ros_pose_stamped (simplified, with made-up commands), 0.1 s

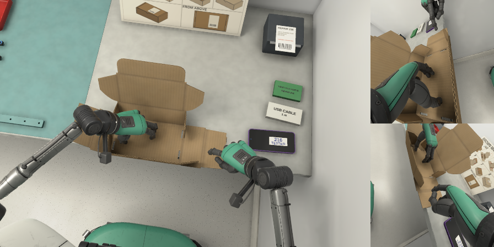R 396 -256 850, 1 0 -100, 67 74 1, 0, tips 32 78 94, 29 109 121, 5 40 64, -10 37 59, -22 38 54. L 451 22 817, 0 -1 -100, -42 91 -1, 66, tips 15 -6 124, 24 -87 125, 6 -86 125, -10 -40 66, -21 -39 59. Base. Camera 148 -140 1829, 34 2 -94, 14 -99 3
right_pose: {position: {x: 0.3964, y: -0.2556, z: 0.8504}, orientation: {x: 0.360, y: 0.933, z: 0.002, w: 0.005}}
right_gripper: {position: 0.0000}
right_thumb: {thumb_x: 0.0324, thumb_y: 0.0783, thumb_z: 0.0944}
right_index: {index_x: 0.0290, index_y: 0.1093, index_z: 0.1214}
right_middle: {middle_x: 0.0055, middle_y: 0.0401, middle_z: 0.0642}
right_ring: {ring_x: -0.0096, ring_y: 0.0375, ring_z: 0.0588}
right_little: {little_x: -0.0221, little_y: 0.0377, little_z: 0.0542}
left_pose: {position: {x: 0.4511, y: 0.0221, z: 0.8167}, orientation: {x: -0.213, y: 0.977, z: -0.004, w: 0.001}}
left_gripper: {position: 0.0660}
left_thumb: {thumb_x: 0.0147, thumb_y: -0.0056, thumb_z: 0.1239}
left_index: {index_x: 0.0237, index_y: -0.0869, index_z: 0.1255}
left_middle: {middle_x: 0.0065, middle_y: -0.0863, middle_z: 0.1248}
left_ring: {ring_x: -0.0096, ring_y: -0.0404, ring_z: 0.0658}
left_little: {little_x: -0.0213, little_y: -0.0392, little_z: 0.0593}
base: {forward: 0.0000, left: 0.0000, turn_left: 0.000}

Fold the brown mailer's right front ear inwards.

right_pose: {position: {x: 0.3631, y: -0.2430, z: 0.8411}, orientation: {x: 0.368, y: 0.929, z: 0.038, w: 0.016}}
right_thumb: {thumb_x: 0.0324, thumb_y: 0.0780, thumb_z: 0.0952}
right_index: {index_x: 0.0292, index_y: 0.1100, index_z: 0.1215}
right_middle: {middle_x: 0.0054, middle_y: 0.0401, middle_z: 0.0641}
right_ring: {ring_x: -0.0097, ring_y: 0.0377, ring_z: 0.0591}
right_little: {little_x: -0.0221, little_y: 0.0377, little_z: 0.0545}
left_pose: {position: {x: 0.4493, y: 0.0238, z: 0.8038}, orientation: {x: -0.213, y: 0.977, z: 0.003, w: -0.003}}
left_gripper: {position: 0.0670}
left_thumb: {thumb_x: 0.0154, thumb_y: -0.0075, thumb_z: 0.1243}
left_index: {index_x: 0.0237, index_y: -0.0878, index_z: 0.1259}
left_middle: {middle_x: 0.0063, middle_y: -0.0899, middle_z: 0.1259}
left_ring: {ring_x: -0.0097, ring_y: -0.0401, ring_z: 0.0655}
left_little: {little_x: -0.0211, little_y: -0.0392, little_z: 0.0594}
base: {forward: -0.0001, left: 0.0000, turn_left: 0.000}
